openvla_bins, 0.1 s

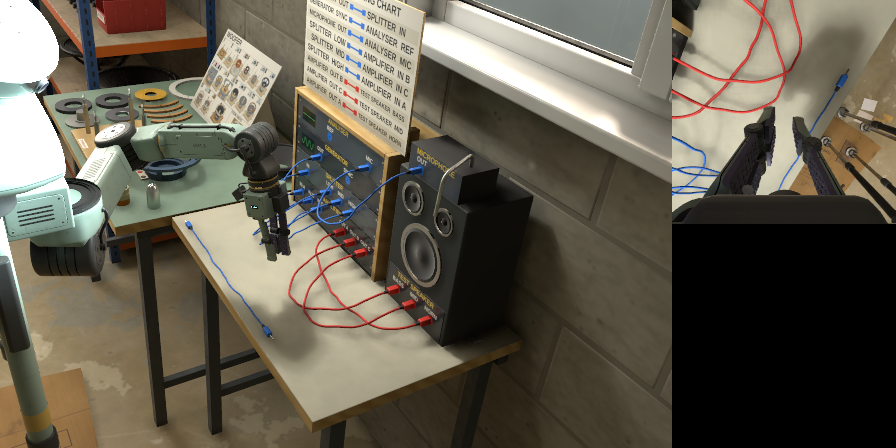R -130 56 1476, 12 90 42, -52 42 -74, 21. Base. Camera 954, 7 -85 -52

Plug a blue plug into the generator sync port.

126 142 120 126 139 135 45 128 128 128
